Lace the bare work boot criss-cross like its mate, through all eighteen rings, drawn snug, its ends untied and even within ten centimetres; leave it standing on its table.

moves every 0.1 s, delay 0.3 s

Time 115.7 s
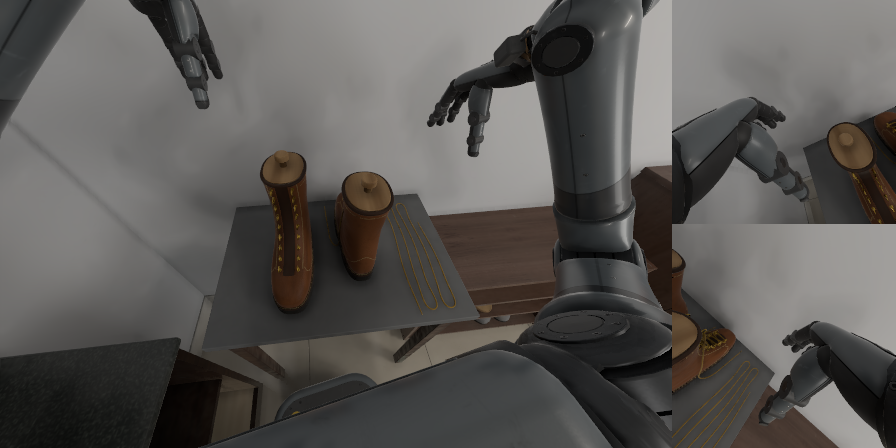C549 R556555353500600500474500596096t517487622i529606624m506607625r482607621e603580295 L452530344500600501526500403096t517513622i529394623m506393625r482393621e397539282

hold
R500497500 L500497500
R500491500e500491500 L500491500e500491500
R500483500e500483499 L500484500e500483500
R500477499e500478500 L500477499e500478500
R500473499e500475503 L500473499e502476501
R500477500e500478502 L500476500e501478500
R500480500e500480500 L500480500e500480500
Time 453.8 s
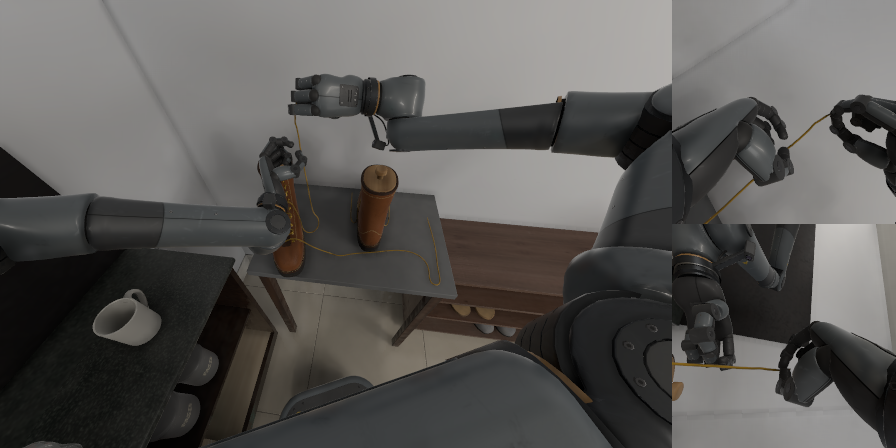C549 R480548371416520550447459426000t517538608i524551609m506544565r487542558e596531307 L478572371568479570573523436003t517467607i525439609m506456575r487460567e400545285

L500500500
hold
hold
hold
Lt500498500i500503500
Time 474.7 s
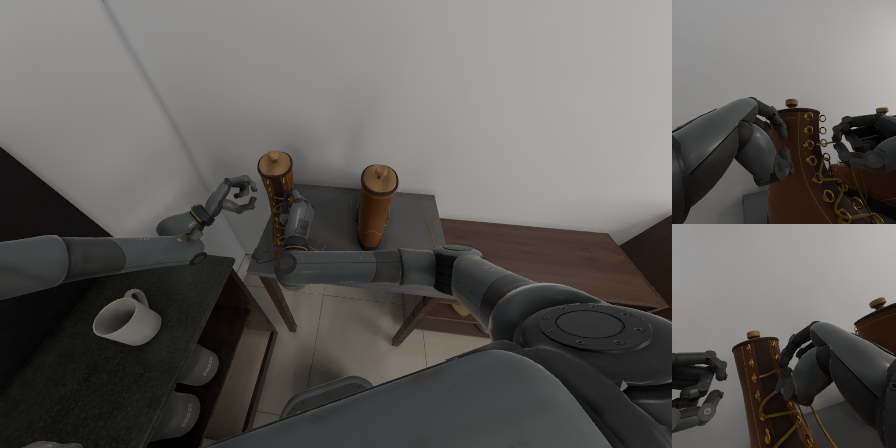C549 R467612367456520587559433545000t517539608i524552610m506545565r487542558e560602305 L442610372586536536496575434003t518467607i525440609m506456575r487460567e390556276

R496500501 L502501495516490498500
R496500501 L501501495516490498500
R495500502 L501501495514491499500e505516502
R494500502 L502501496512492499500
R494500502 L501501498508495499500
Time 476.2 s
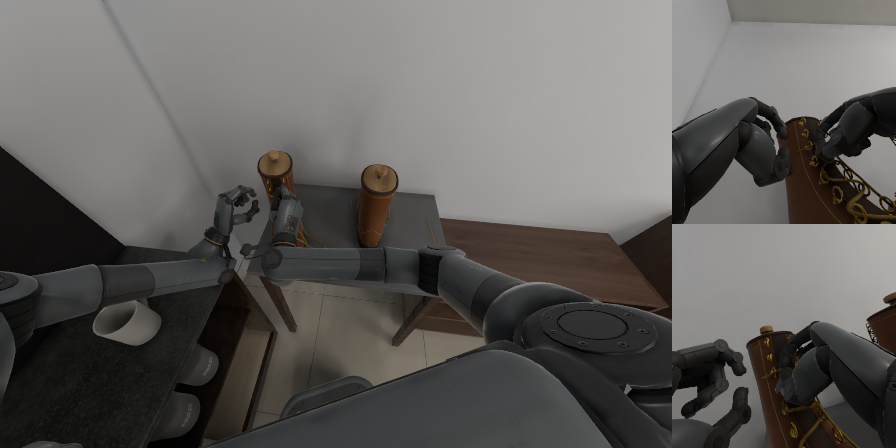C549 R459612370456520588559433545000t517538608i524552610m506544568r487541561e552603305 L443610369570507571514596477003t518467607i525440609m506456575r487460567e392570274

L512500502502491505500t500499500i500501500m500500499r500500499
Rt501504498 L514500503502490506500t500497499i500502499m500500498r500500498
L514501505502492504500t500501501i500499501m500500501r500500501
L512501507502494503500
L508501507i500499501
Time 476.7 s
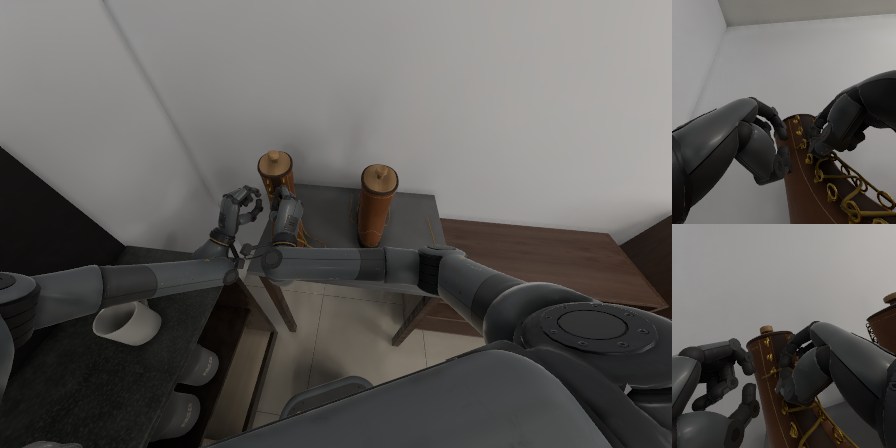C549 R459612370456520587559433545000t517538608i524552610m506544568r487541561e552603305 L446610370563509577511598481000t518465607i525441608m506456574r487460566e391570274

L505500506
L502500503
Rt501505498r500501499
Ri500496497m500500499
hold
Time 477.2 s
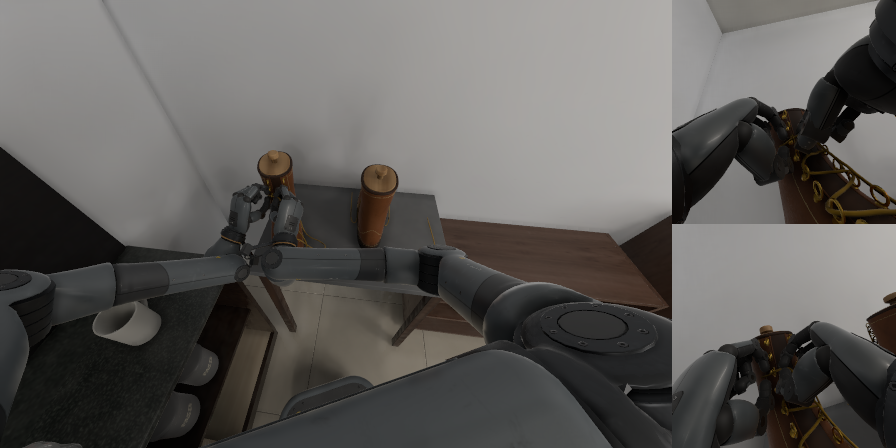C549 R459612370456520587559433545000t517538608i524552610m506544568r487541561e552603305 L451611374557509582508598483001t518466608i525441609m506456575r487460567e394572275

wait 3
Rm500501499r500500499 Lt500497500i500503500
Lt500495500i500505500
Ri500495497
Lt500496500i500505500
Lt500497500i500505500
Rm500500499r500500499 Lt500496500i500505499
Li500506498
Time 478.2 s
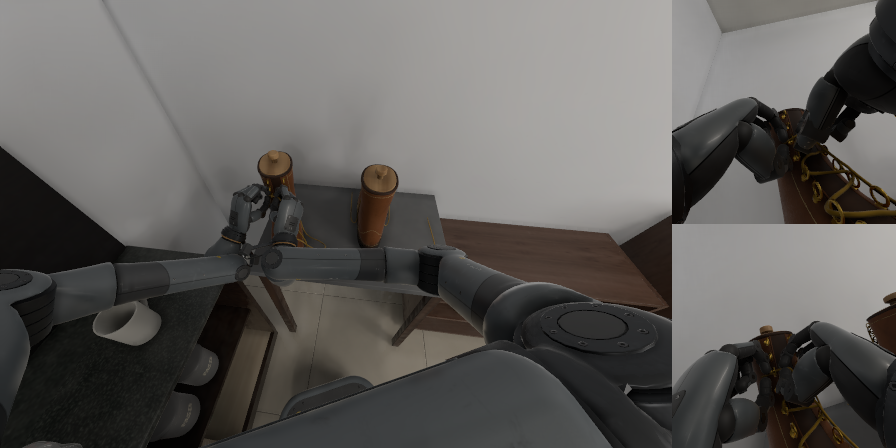C549 R459612370456520588559433545000t517539608i524552610m506545566r487542559e552603305 L451611374557509582508598483000t518462608i525445609m506456575r487460567e394572275

Lt500495499i500506498
Lt500498498i500503498
Lt500495497i499505497m500500498r500500498
Lm500500497r500500497
hold
Lm500500497r500500497
Lm500500497r500500497
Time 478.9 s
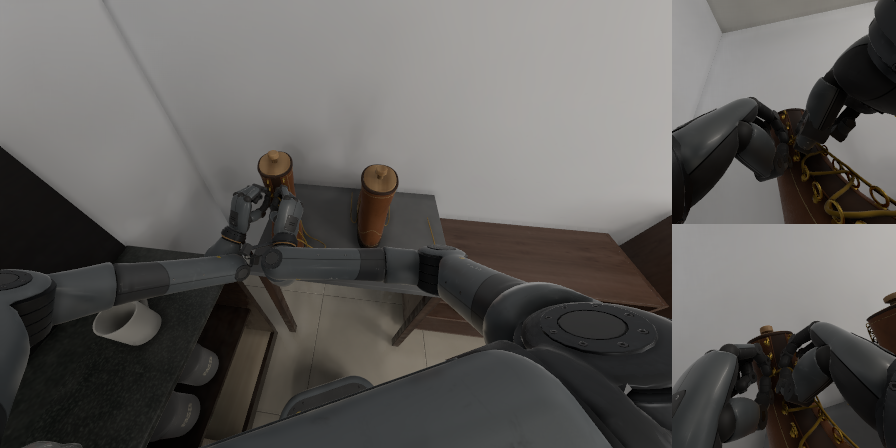C549 R459612370456520588559433545000t517539608i524552610m506545565r487542558e552603305 L451611374557509582508598483000t517460608i524449610m506456574r487460566e394572275

Lm500500497
Lm500500497r500500497
Lm500500497
Lm500500497r500499498
hold
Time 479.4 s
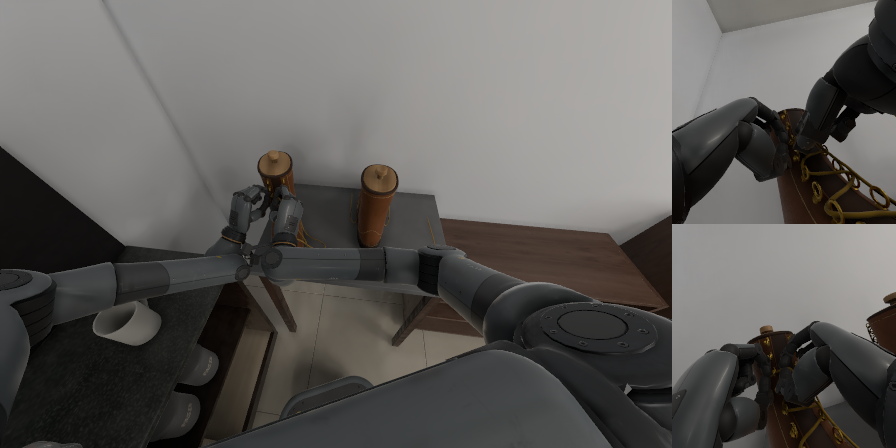C549 R459612370456520588559433545000t517539608i524552610m506545565r487542558e552603305 L451611374557509582508598483000t517460608i524449609m506456569r487460561e394572275

Lr500499499
L499500500r500499499
L498500500m500499499
L497500500
L496500500
L496501500
L496501500
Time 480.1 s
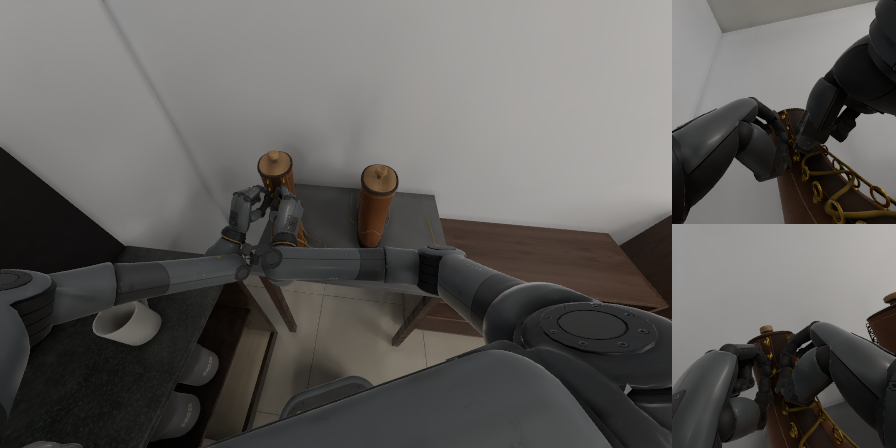C549 R459612370456520587559433545000t517539608i524552610m506545565r487542558e552603305 L451611374557509582508598483000t517460608i524449609m506456565r487458558e394572275

hold
Rt501506497
hold
hold
R500500500
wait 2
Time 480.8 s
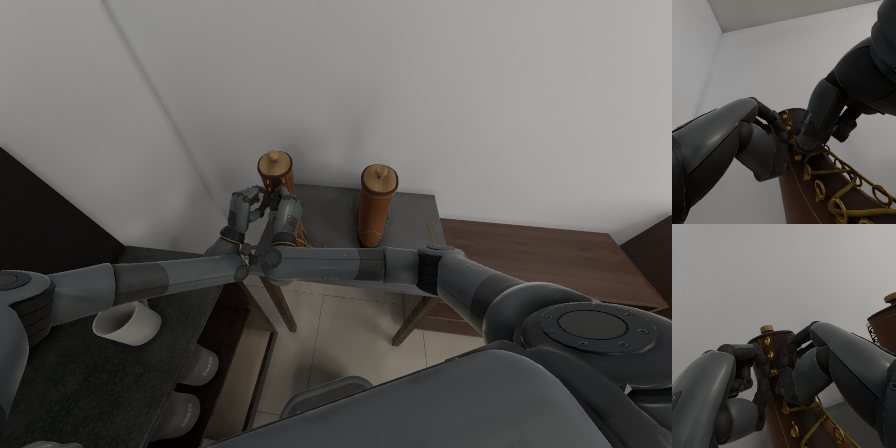C549 R459612371456520587559433545000t517538608i524552610m506545565r487542558e552603305 L450611374557509582508598483000t517460608i524449610m506455565r487458558e393572275

hold
R500500500
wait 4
R500500500
hold
hold
hold
Rt501505497
Rt501502498i500499498m500499503r500499503
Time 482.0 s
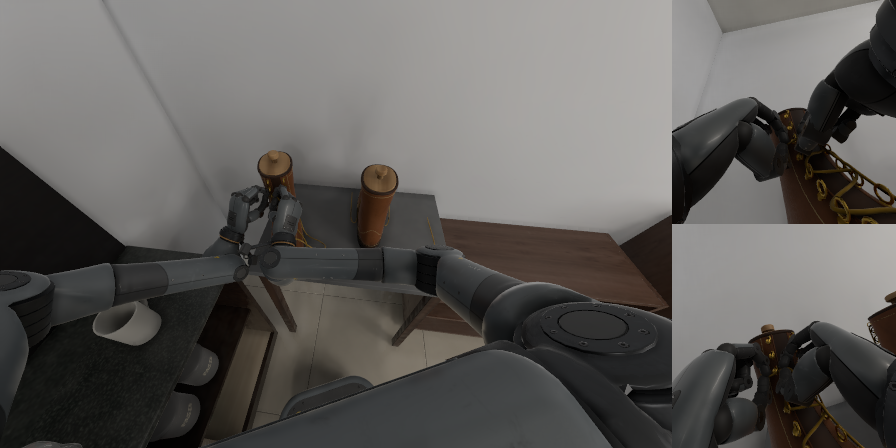C549 R458613371456520588559433545000t517538608i524552610m506545565r487542558e551603305 L450611374557509582508598483000t517460608i524449610m506455565r487458558e393572275

Rt500498499i500504499m500500506r500498506
Rt500496499i500506499m500500506r500498507
Ri501507500m500500506r500500506
Ri501506501m500500503
Ri500505501m500500504
Rm500500502
R501499500
